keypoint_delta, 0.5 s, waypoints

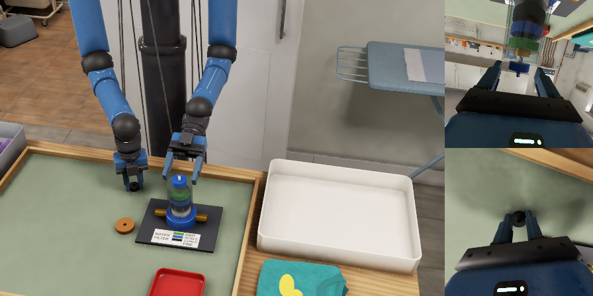R -257 1105 1158, 0 100 0, 96 0 27, 30. L -101 948 1028, -20 34 -92, 98 1 -21, 70. Base. Camera 1134, 1 64 77, 100 -1 0

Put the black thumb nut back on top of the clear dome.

R501412500534500498465501501 L517501579 B500500500
